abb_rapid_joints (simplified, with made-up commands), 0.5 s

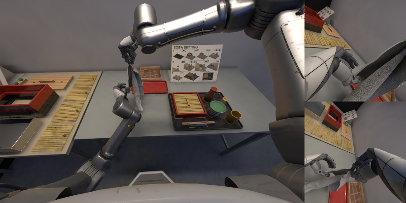R joints 106 40 -93 105 70 -43 40, 667 83 1153, 23 -7 -97, 52 85 6, 0, tips 18 44 133, 25 60 135, 6 55 133, -11 54 131. L joints 13 8 -31 110 -41 -67 128, 658 133 980, 83 -41 -37, -44 -90 0, 33, tips 15 -26 134, 25 -75 135, 6 -76 135, -11 -76 131. Torso joints 758. Base. Head -3 50. Camera 133 -4 1452, 64 -3 -77, -5 -100 0
T_ROB_R: MoveAbsJ [105.9,40.3,-92.8,105.2,69.6,-43.4,39.7], v10, fine, tool0;
T_ROB_R: g_MoveTo 0.0;
T_ROB_R: Set_thumb [17.6,44.1,133.1];
T_ROB_R: Set_index [25.3,59.5,135.3];
T_ROB_R: Set_middle [6.4,54.9,133.0];
T_ROB_R: Set_ring [-11.0,54.2,131.2];
T_ROB_L: MoveAbsJ [12.5,8.3,-31.4,110.4,-41.2,-66.8,128.0], v10, fine, tool0;
T_ROB_L: g_MoveTo 33.3;
T_ROB_L: Set_thumb [14.5,-26.3,134.4];
T_ROB_L: Set_index [24.9,-75.3,135.4];
T_ROB_L: Set_middle [6.2,-76.2,135.0];
T_ROB_L: Set_ring [-11.2,-76.4,131.1];
Set_torso [757.6];
Set_base [0.0,0.0,0.0];
Set_head [-2.9,50.0];

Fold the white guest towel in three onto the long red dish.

T_ROB_R: Set_thumb [18.6,59.1,127.1];
T_ROB_R: Set_index [23.0,49.3,130.8];
T_ROB_R: Set_middle [6.2,55.2,132.8];
T_ROB_R: Set_ring [-11.0,54.1,131.2];
T_ROB_L: g_MoveTo 15.5;
T_ROB_L: Set_thumb [16.4,-35.6,134.4];
T_ROB_L: Set_index [24.9,-65.1,135.5];
T_ROB_L: Set_middle [6.1,-68.0,135.0];
T_ROB_L: Set_ring [-11.1,-66.6,131.1];
Set_head [-2.8,50.0];
